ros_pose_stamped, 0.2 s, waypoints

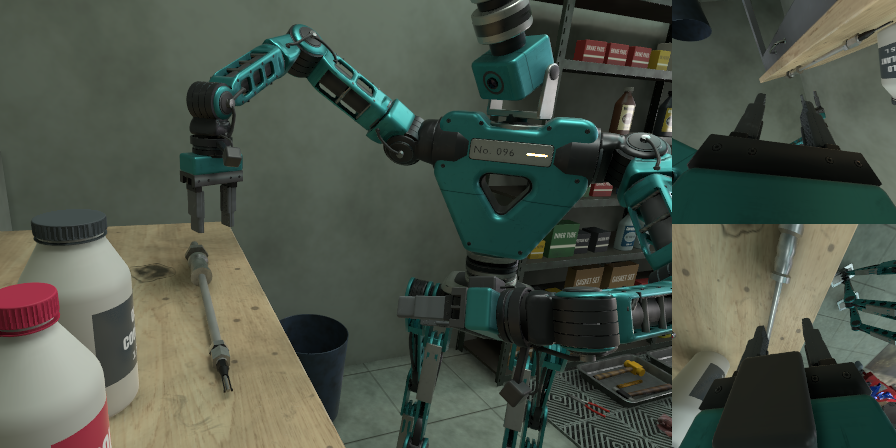R 448 -459 143, -2 -1 -100, -94 34 1, 50. L 500 -66 92, -27 -91 -31, 80 -40 46, 50. Camera 1074 44 377, -88 -37 -28, -40 91 6
right_pose: {position: {x: 0.4484, y: -0.4593, z: 0.1433}, orientation: {x: 0.575, y: -0.818, z: 0.001, w: 0.011}}
right_gripper: {position: 0.0502}
left_pose: {position: {x: 0.5003, y: -0.0657, z: 0.0923}, orientation: {x: 0.750, y: 0.306, z: -0.368, w: 0.457}}
left_gripper: {position: 0.0502}

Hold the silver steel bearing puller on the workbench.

right_pose: {position: {x: 0.4610, y: -0.4669, z: 0.1143}, orientation: {x: 0.482, y: -0.876, z: 0.002, w: 0.008}}
left_pose: {position: {x: 0.5023, y: -0.0694, z: 0.0686}, orientation: {x: 0.741, y: 0.187, z: -0.332, w: 0.553}}
